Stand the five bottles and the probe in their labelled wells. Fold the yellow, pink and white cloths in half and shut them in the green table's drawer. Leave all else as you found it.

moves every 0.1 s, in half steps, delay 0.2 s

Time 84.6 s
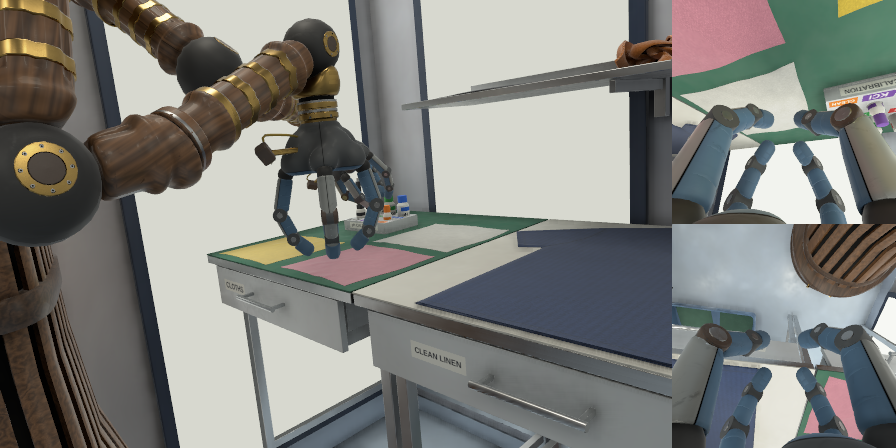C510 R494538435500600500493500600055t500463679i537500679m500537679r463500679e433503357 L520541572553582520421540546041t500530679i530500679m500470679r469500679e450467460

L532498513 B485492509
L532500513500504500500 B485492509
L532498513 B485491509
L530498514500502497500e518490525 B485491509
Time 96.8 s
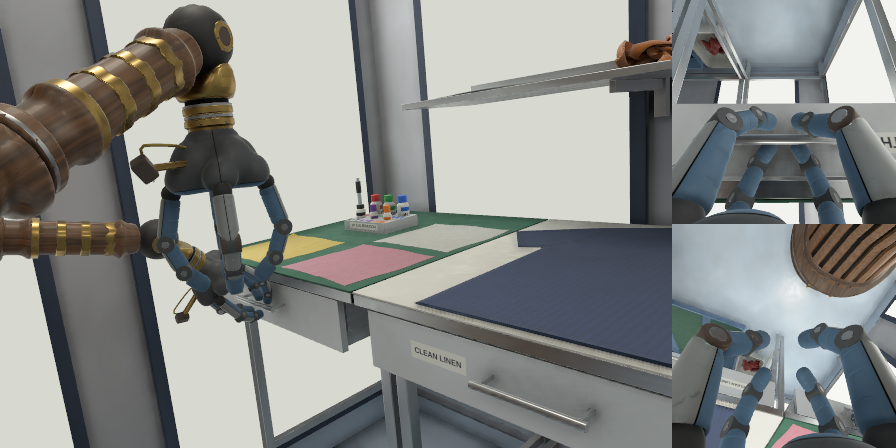C510 R464538403500600500469500595055t500463679i537500679m500537679r463500679e423502314 L442590526554570546416550521032t500526679i526500679m500474679r474500679e321509439

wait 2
Lt500498500i498500500m500502500r503500500
Lt500495500i496500500m500505500r505500500
Li495500500r505500500
Lt500495500i495500500m500505500r505500500
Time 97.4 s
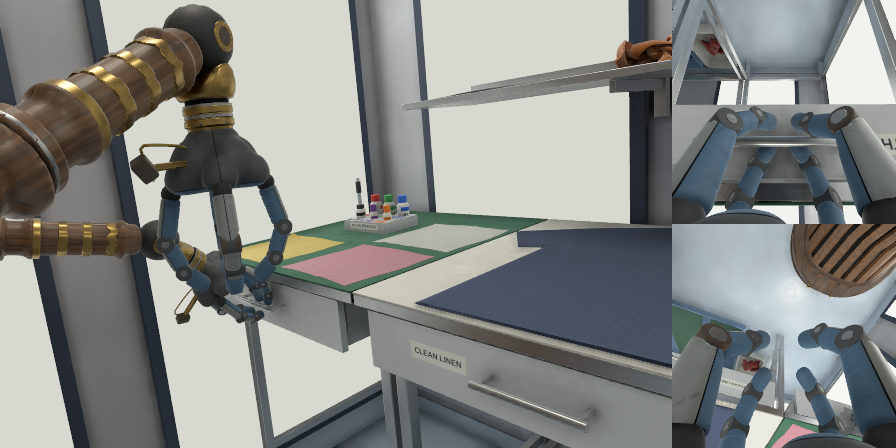C510 R464538403500600500469500595055t500463679i537500679m500537679r463500679e423502314 L442590526554571546416550521029t500524679i524500679m500476679r476500679e321509439

Lt500495500i495500500m500505500r505500500
Lt500495500i495500500m500505500r505500500
Lt500495500i495500500m500505500r506500500
Lt500495500i495500500m500506500r506500500
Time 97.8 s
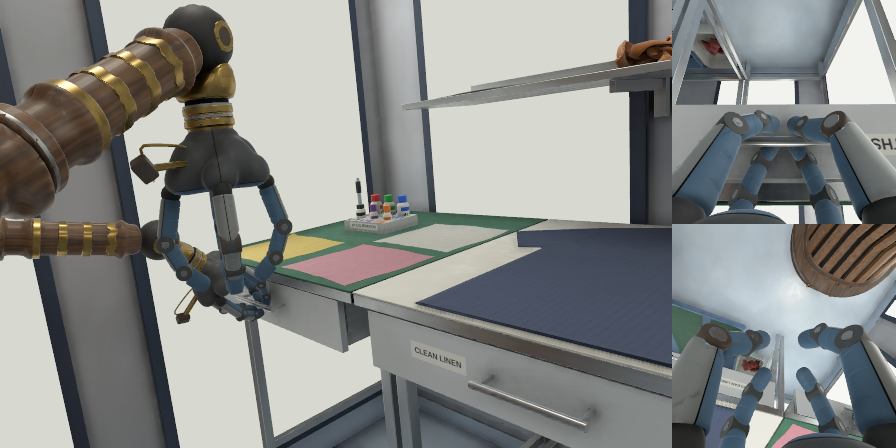C510 R464538403500600500469500595055t500463679i537500679m500537679r463500679e423502314 L442590526554571546416550521016t500517679i518500679m500482679r482500679e321509439

Lt500495500i494500500m500506500r506500500
Lt500501500i494500500m500506500r506500500
L500498500t500501499i494500499m500506499r506500499
Li493500499m500507499r507500499
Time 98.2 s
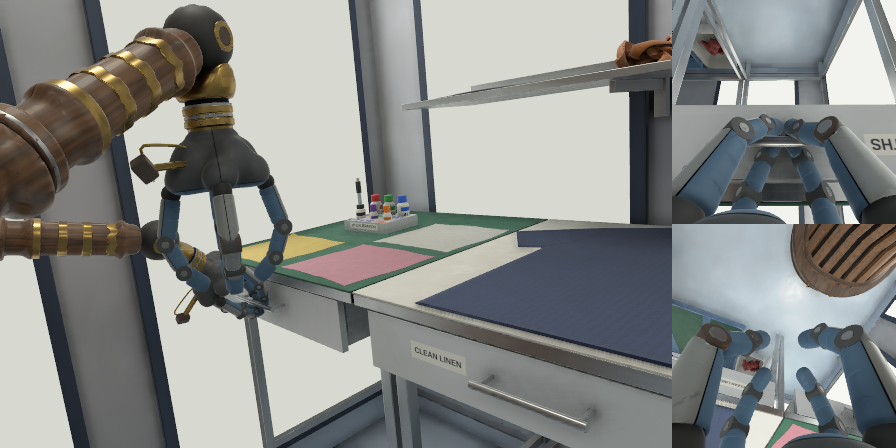C510 R464538403500600500469500595055t500463679i537500679m500537679r463500679e423502314 L442590526554571546416550521007t500514680i513500680m500487680r487500680e321509439

Lt500490495i487500492m500514491r514500491
Lt500483491i478499484m500523484r523500484
Lt500482490i476499482m500525481r525499481
Lt500482489i474499481m500527480r527499480
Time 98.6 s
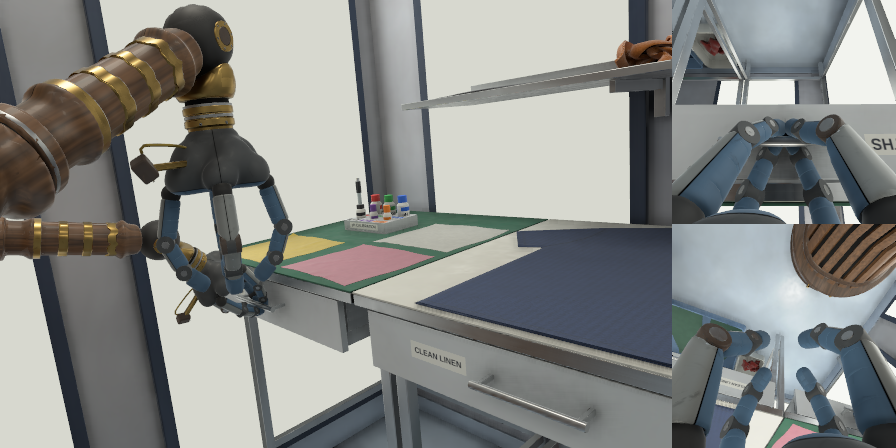C510 R464538403500600500469500595055t500463679i537500679m500537679r463500679e423502314 L442591526554571546416550521003t500513678i509501679m500490679r490501679e322509439

Lt500499500i498499499m500503498r504499498
Lt500492495i486500491m499515491r516499491
Lt500484489i474500482m500528481r527500481
Lt500479486i468500476m500534475r534500475
L496496496
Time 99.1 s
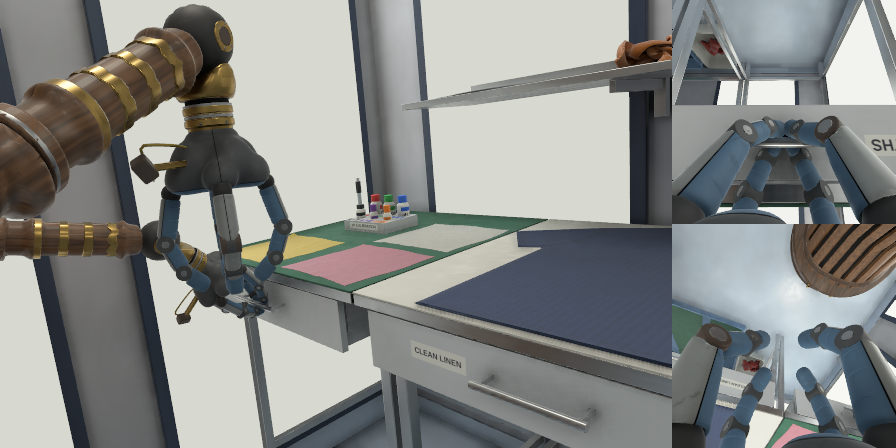C510 R464538403500600500469500595055t500463679i537500679m500537679r463500679e423502313 L442591526554571546416550521003t500512678i510500678m500489679r490500679e322509439

L494496495
L491496492
L488496489
L484496485
